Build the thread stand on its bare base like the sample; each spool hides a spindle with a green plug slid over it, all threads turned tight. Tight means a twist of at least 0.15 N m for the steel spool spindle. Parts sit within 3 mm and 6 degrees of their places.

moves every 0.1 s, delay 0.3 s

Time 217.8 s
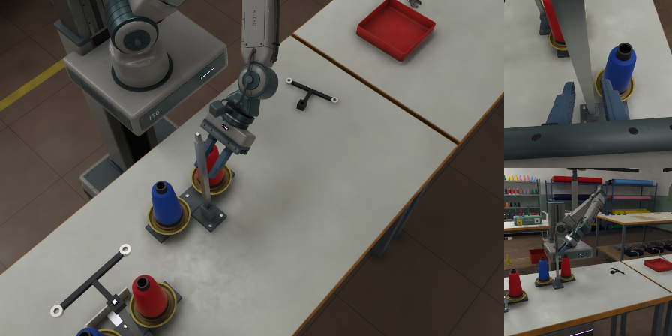C560 R477762401449565444426500568031e500679509

R518486520
R526487527501500499500
R535494530501499499500e491500524
R542505530502498499503e498506520
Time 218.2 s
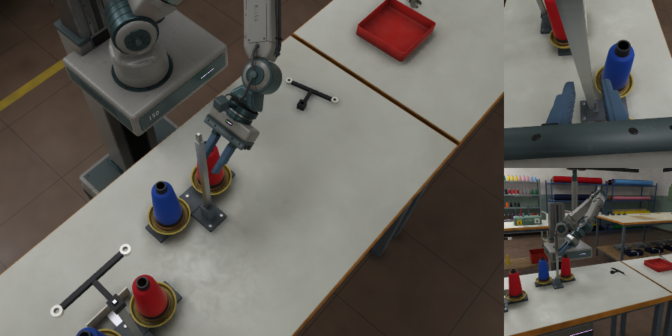C560 R480760404449565444426500568031e499678511

R546516528503497498500e504511515
R546523526503497497500
R546526525503497497500
R547526526504497498500
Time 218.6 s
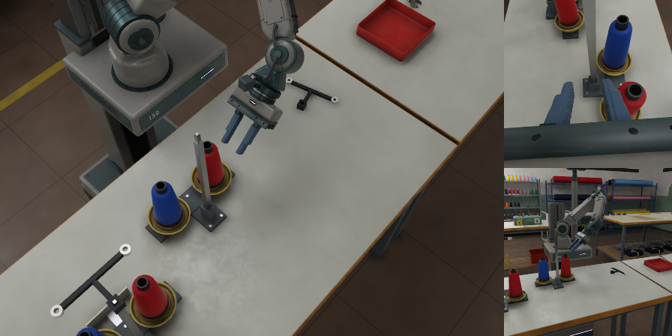C560 R494759416451567444425500566034e496678521

R547526525504496497500
R545526525504496497503e512517505
R545526525503496497500
R546526525503496497500
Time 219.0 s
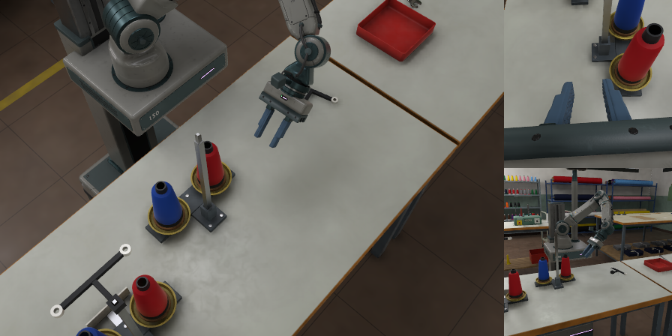C560 R513769426456571446422500563034e499683524

R546526525504497497500
R546525525504497497503e513521499
R546525525504496498500e514524500
R546526525504496498500
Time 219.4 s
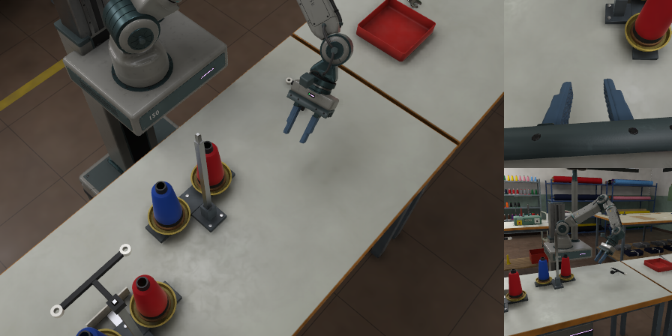C560 R530778435461574446419500559037e504691526

R546526525504496497500
R545525525504496497500
R544524524503497497500
R541522522503497498503e513528495
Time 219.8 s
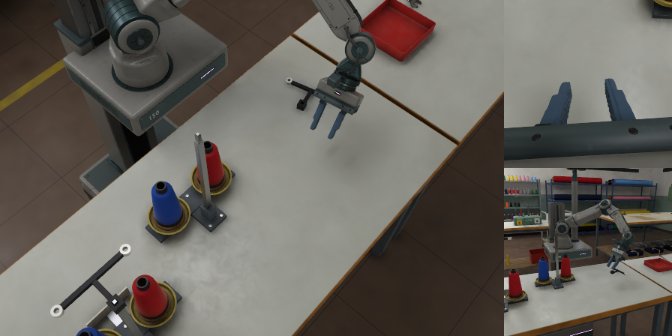C560 R550790446466579449416499555040e510700525

R534519518503497498500e511526496
R525514515e508520496
R517509509502499499500
R510506505501499499500
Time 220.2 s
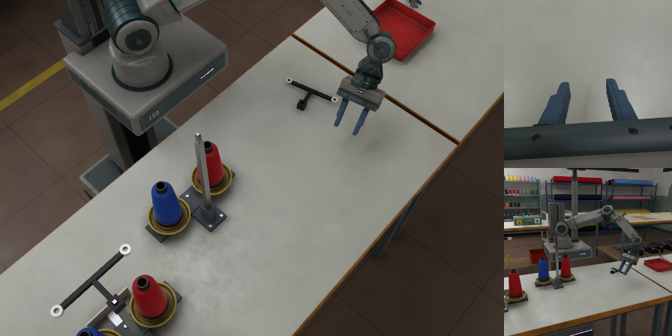C560 R566798454470581450414500551043e515710523

hold
hold
hold
hold
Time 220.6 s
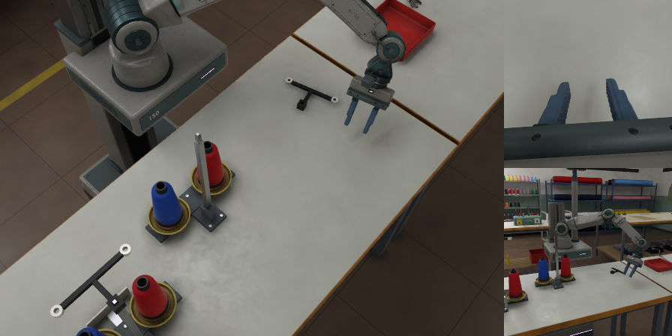C560 R574803459472583452413500549043e518716521

B497500500
B487500500
B472500500
B457500500
B445500500
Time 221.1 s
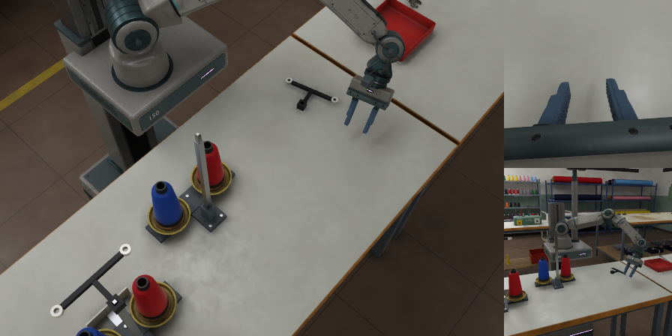C560 R574803459473583452413500549043e518716521

B438500500
B437500500
B441500500
B449500500
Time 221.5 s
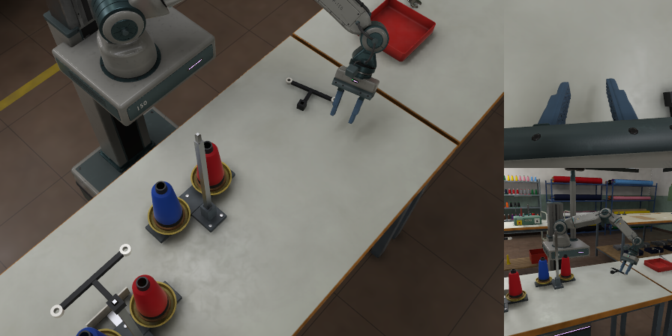C560 R563803469473583452413500549043e507716531

B461500500
B476500500
hold
hold
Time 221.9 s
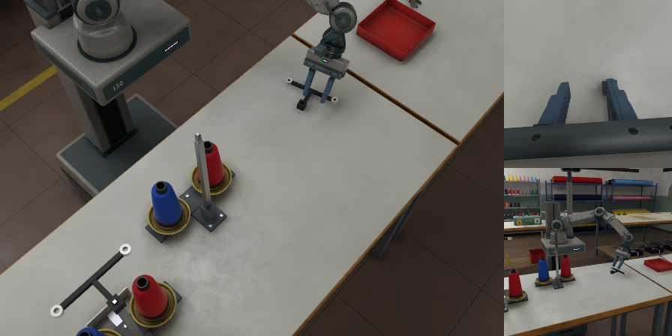C560 R545803486473583452413500549043e489716548

hold
hold
hold
hold
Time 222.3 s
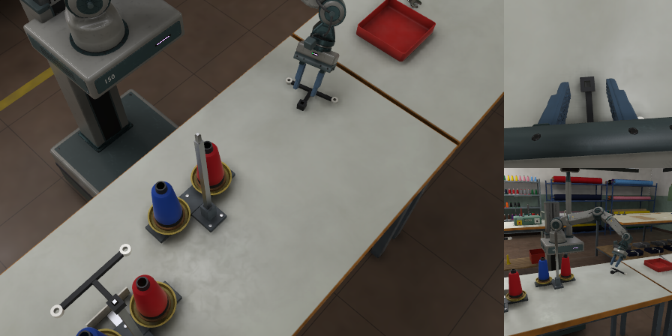C560 R541803490473583452413500549043e484716552

R500504499
R499508499
R498516498
R498522497
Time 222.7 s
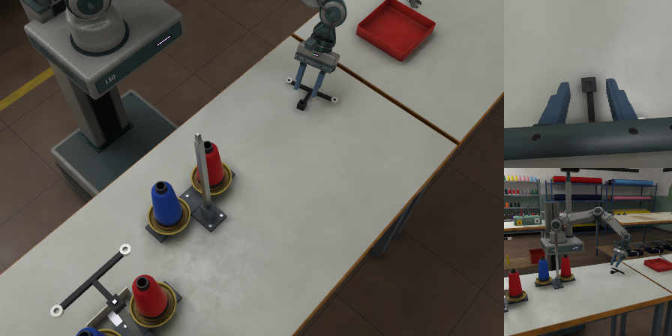C560 R541803490473583452413500549043e485716552

R496523494
R496519492
R495513492
R497508495
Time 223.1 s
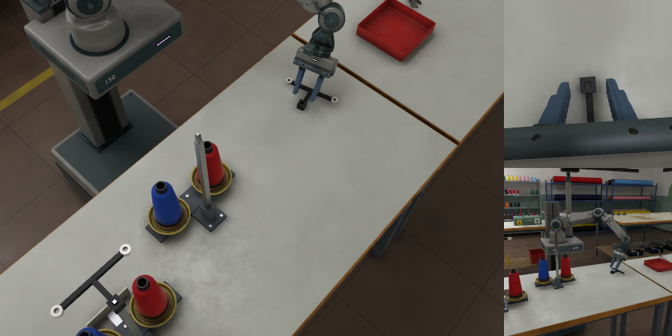C560 R540809489473583452413500549043e485720551

R499504498
hold
hold
R499500500500500500460
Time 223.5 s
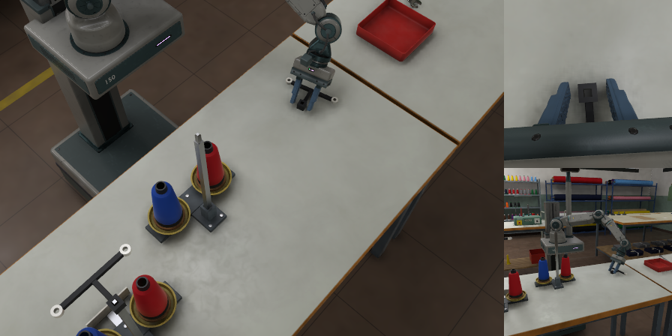C560 R539815486473583452413500549043e487722550

R499500500500500500460
R500500500500500500474
hold
hold
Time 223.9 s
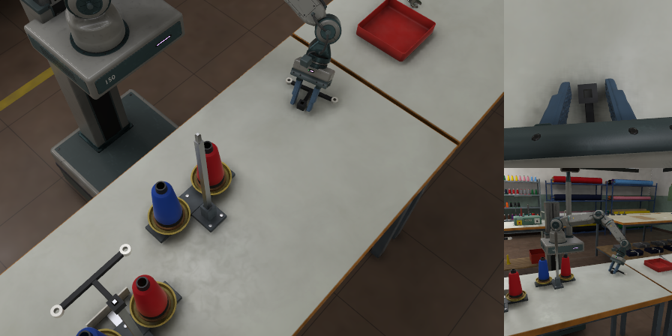C560 R539815486473583452413500549026e487723550

hold
R500494500
R499487499
R497475496500498500500
R494465492500495500500e491473506
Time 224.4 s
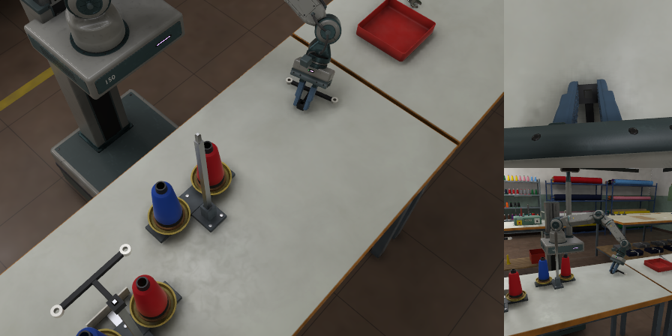C560 R539815486473583452413500549021e487723550

R489457485500490500500e486462507
R484454479500487500500e482455505
R482452475500485500500e479451501
R482452474499485500500
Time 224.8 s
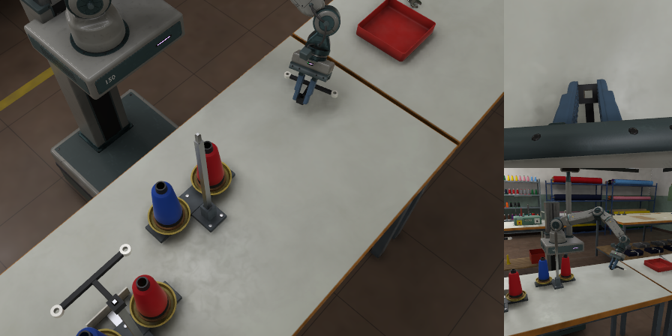C560 R538807485474583451411500546021e485716551

R482453475499484500500
R482453475500484500500
R482452475500485500500
R482452475500485500500e469458487
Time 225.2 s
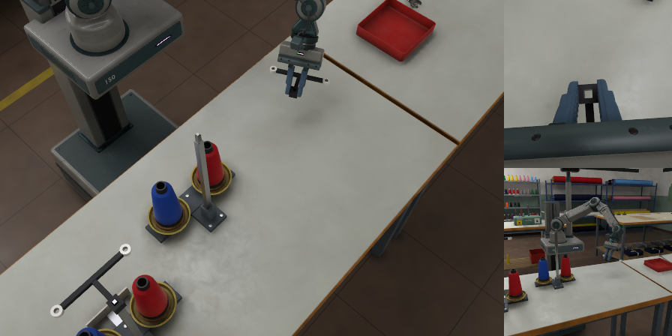C560 R530786474486583446403500526021e477697551

R481453476500485500500
R481454475500484500500
R480456472499485500500
R479457471499485500500
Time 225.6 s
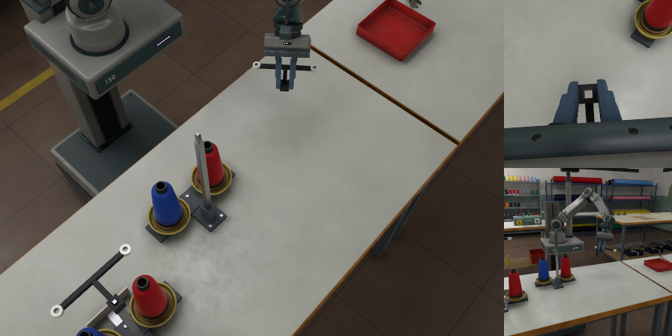C560 R524769466497583445400500506021e465678547

R477459470500485500500
R475461468500484500500e458472472
R474464466500485500500
R473466466500485500500
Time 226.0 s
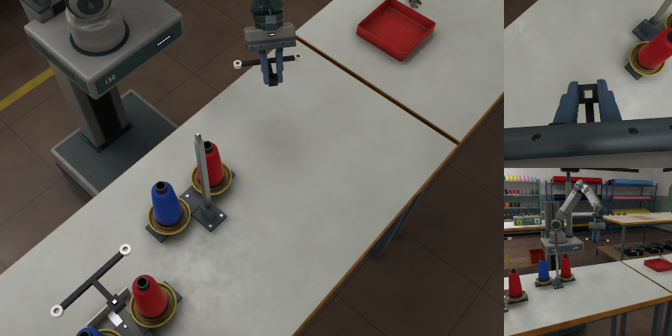C560 R516751455509583445401500485021e450663538

R472469465500485500500
R470471463500485500500
R469475462500486500500
R471478463500487500500
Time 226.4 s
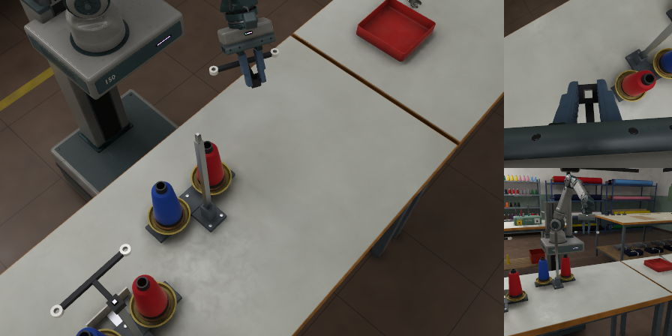C560 R504735440522583449408500461021e433653526

R478486473500491500500
R488493485500495500500e490499491
R495498493499497500500e492499491
R495499493500498501500e490499489
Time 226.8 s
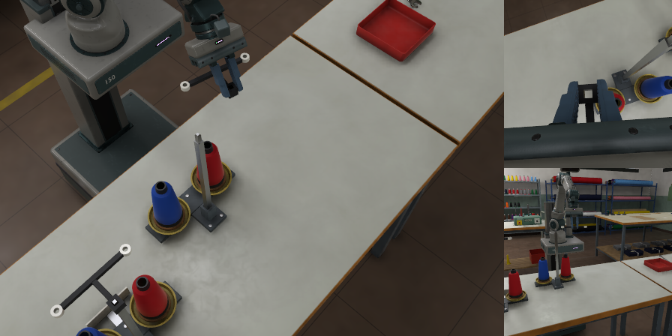C560 R492725425531583454417501445021e419649516

R494498493500498500500e489499489
R494497493500498500500e488499489
R494497494500497500500e488500489
R494497493e488500488
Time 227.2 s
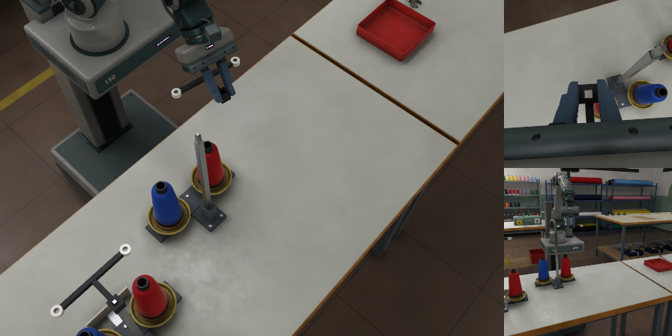C560 R489724422533583455419500441021e415649512

R494497493500498500500e488500489
R494498493500498500500e488500488
R494498493500497500500e487501488
R494497491e486502486
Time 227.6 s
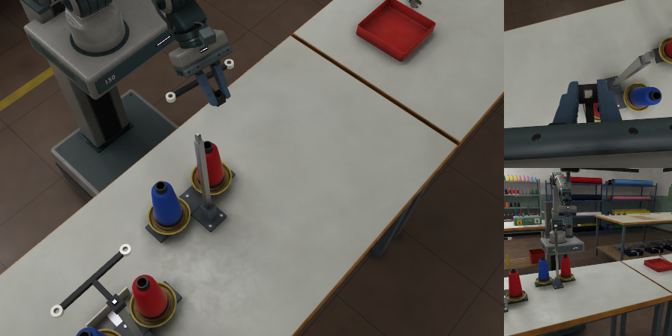C560 R487723419534583456421500439021e411648508

R492496490500497499500e483502484
R490497488500496499500e480503481
R489497487500496500500e479504480
R489497487500496500500e479506480
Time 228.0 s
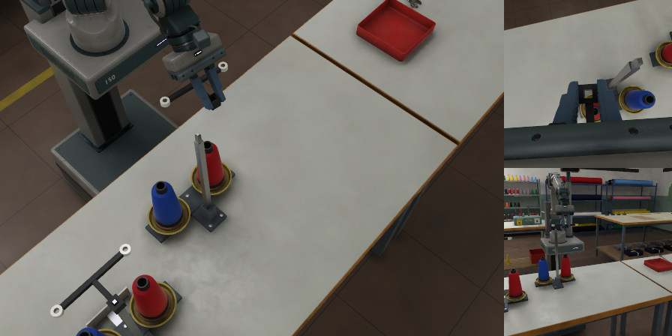C560 R484722416535583457423500436021e406649503

R490496488500497500500e479507480
R488496486500496500500e476509478
R485496482500495500500e471513471
R483497480501495500500e468516469
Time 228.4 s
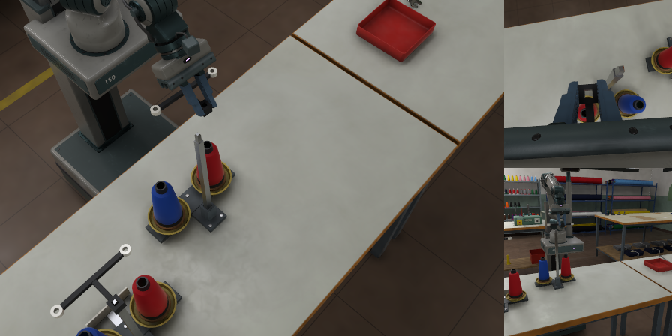C560 R480720411538583459427500432021e397650495

R486497484500496499500e474514474
R493498490500497499500e484509484
R498499497e494504493
Re499501498
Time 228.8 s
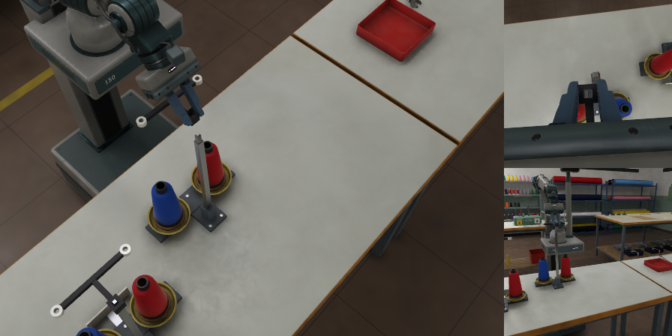C560 R474719404540583462431500428021e386655485

hold
R500500500
hold
R502501499500500501500
R503501498
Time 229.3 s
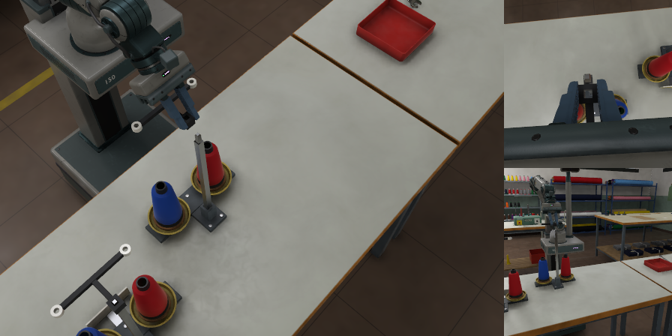C560 R473719402541583462432501426021e382657481

R505502497e501504492
R504502496e500505491
R504501496500500501500e501505491
R504501496e502505492
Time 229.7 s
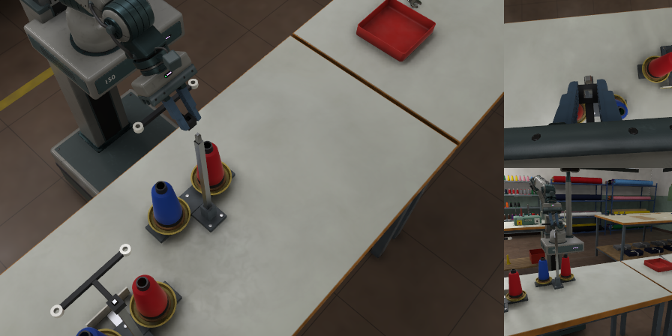C560 R474719402541583462432500426021e383658480

R505501496e502505492
R505502496e502504492
R504501496e502504492
R504502497500500501500e502504492
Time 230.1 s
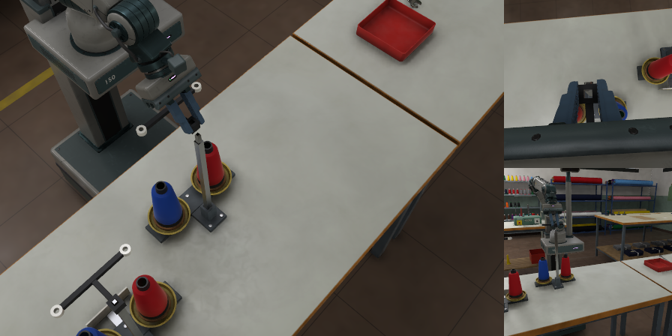C560 R475720400540584462432499426021e383660476

R504502497e502505493
R503503498e501504494
R501505499e499503496
R500506500e498502497
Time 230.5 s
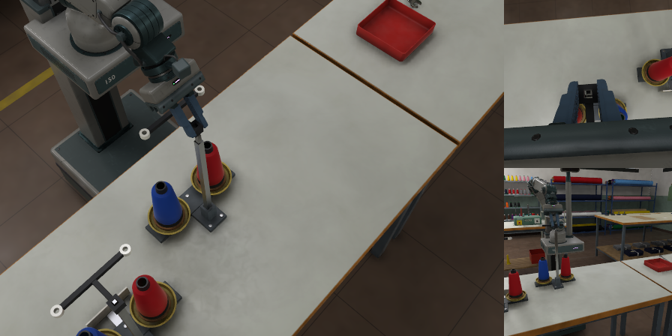C560 R477720399539584462432499426021e384661473

R500506500e498502497
R501505499
R502505499
R503505498
